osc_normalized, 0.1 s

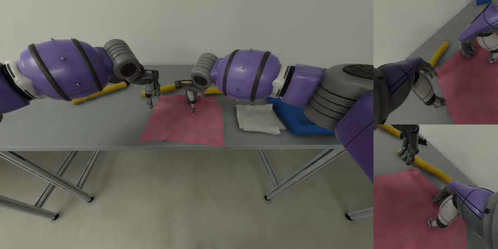R 658 -19 876, -1 -1 -100, 98 20 -1, 46, tips 15 16 124, 21 77 125, 4 77 125, -13 77 122. L 647 135 916, 2 0 -100, -99 14 -2, 66, tips 15 -6 124, 21 -87 125, 4 -87 125, -12 -88 121. Base. Head 0 46. Camera 187 0 1238, 70 0 -72, 0 -100 0

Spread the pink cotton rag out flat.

[0.000, 0.000, 0.000, 0.000, 0.000, 0.000, 0.05, 0.000, 0.000, 0.000, 0.000, 0.000, 0.000, 0.000, 0.000, 0.000, 0.000, 0.000, 0.000, 0.000, 0.000, 0.000, 0.000, 0.000, 0.000, -0.39, 0.000, 0.000, 0.000, 0.000, 0.000, 0.000, 0.000, 0.000, 0.000, 0.000, 0.000, 0.000, 0.000, 0.000, 0.000, 0.000, 0.000]
